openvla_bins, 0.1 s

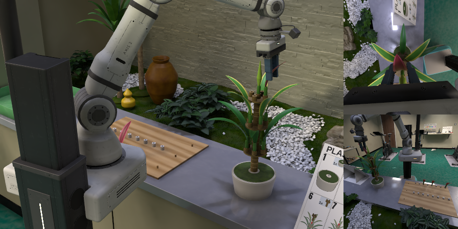R 327 -128 1583, 10 93 36, -62 34 -70, 29. Base. Camera 999, -2 -91 -41

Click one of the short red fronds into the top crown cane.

128 128 128 128 128 128 106 128 128 128
